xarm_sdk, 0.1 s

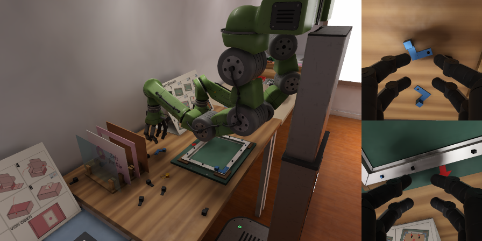R 373 -35 77, 8 -3 -100, 25 97 -1, 24, tips 18 -20 147, 18 20 147, -18 20 147, -18 -20 146. L 501 154 89, 3 -3 -100, 2 100 -2, 30, tips 19 23 147, 18 -23 147, -18 -23 146, -18 23 147. Base. Camera -189 880 668, 54 -72 -44, -81 -58 -3
right.set_servo_cartesian([373.3, -34.6, 77.1, -179.7, 4.6, 165.8])
right.set_gripper_position(163)
right.move_thumb(18.3, -20.4, 146.6)
right.move_index(18.4, 19.7, 146.5)
right.move_middle(-18.4, 20.1, 146.9)
right.move_ring(-18.4, -20.1, 146.4)
left.set_servo_cartesian([501.5, 153.6, 88.9, -178.6, 1.9, 179.0])
left.set_gripper_position(199)
left.move_thumb(18.5, 22.9, 146.6)
left.move_index(18.4, -22.7, 146.7)
left.move_middle(-18.4, -22.8, 146.5)
left.move_ring(-18.4, 23.0, 146.6)
base.move(0.0, 0.0, 0.0)

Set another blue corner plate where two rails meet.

right.set_servo_cartesian([373.1, -34.6, 77.3, -179.7, 4.5, 165.9])
right.set_gripper_position(162)
right.move_thumb(18.3, -20.8, 146.8)
right.move_index(18.4, 19.6, 146.6)
right.move_middle(-18.4, 19.5, 146.5)
right.move_ring(-18.4, -20.2, 146.3)
left.set_servo_cartesian([556.1, 146.8, 90.8, -179.1, 4.1, 165.9])
left.set_gripper_position(198)
left.move_thumb(18.5, 22.1, 146.6)
left.move_index(18.4, -22.4, 146.6)
left.move_middle(-18.4, -22.5, 146.4)
left.move_ring(-18.4, 22.5, 146.4)
base.move(0.1, 0.0, 0.0)
